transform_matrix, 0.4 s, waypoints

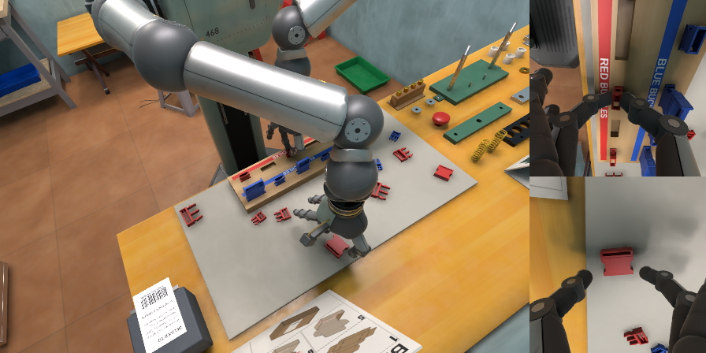R 660 -46 54, 0 1 -100, -98 -20 0, 54, tips 0 -39 145, 23 102 129, 0 33 147, -23 102 129. L 389 2 55, 2 -8 -100, 100 0 2, 3, tips 0 10 144, 23 -77 145, 0 -11 146, -23 -78 145. Base. Camera 841 -244 646, -56 20 -80, 48 87 -12
right matrix: 0.197 -0.980 0.002 0.660 -0.980 -0.197 0.008 -0.046 -0.007 -0.003 -1.000 0.054; gripper: 0.054; thumb: 0.000 -0.039 0.145; index: 0.023 0.102 0.129; middle: 0.000 0.033 0.147; ring: -0.023 0.102 0.129
left matrix: 0.005 1.000 0.019 0.389 0.997 -0.003 -0.082 0.002 -0.082 0.019 -0.996 0.055; gripper: 0.003; thumb: 0.000 0.010 0.144; index: 0.023 -0.077 0.145; middle: 0.000 -0.011 0.146; ring: -0.023 -0.078 0.145
base: 0.000 0.000 0.000

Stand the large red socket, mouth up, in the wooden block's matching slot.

right matrix: 0.198 -0.980 0.002 0.660 -0.980 -0.198 -0.001 -0.046 0.001 -0.002 -1.000 0.048; gripper: 0.052; thumb: 0.000 -0.036 0.145; index: 0.023 0.103 0.129; middle: 0.000 0.034 0.147
left matrix: 0.002 1.000 -0.029 0.390 0.999 -0.003 -0.046 0.002 -0.046 -0.028 -0.999 0.054; gripper: 0.000; thumb: 0.000 -0.018 0.127; index: 0.023 -0.078 0.145; middle: 0.000 0.033 0.112; ring: -0.023 -0.077 0.146
